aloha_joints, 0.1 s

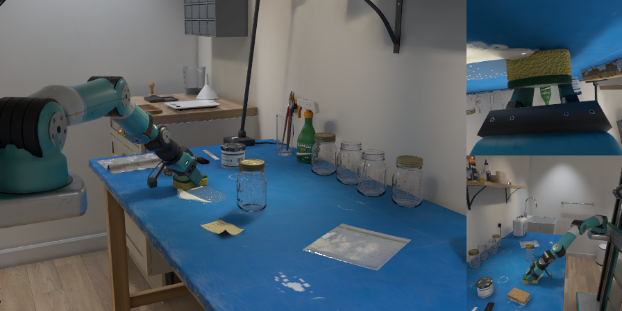R joints -55 83 45 24 16 23, 728 418 28, 63 19 -76, -30 96 0, 42. Torso joints 681. Camera 156 -1118 512, 41 88 -25, 91 -42 -1
[-0.953, 1.446, 0.791, 0.425, 0.277, 0.401, 0.45, 0.681]

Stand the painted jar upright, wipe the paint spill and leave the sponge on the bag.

[-0.916, 1.394, 0.919, 0.396, 0.205, 0.410, 0.41, 0.681]
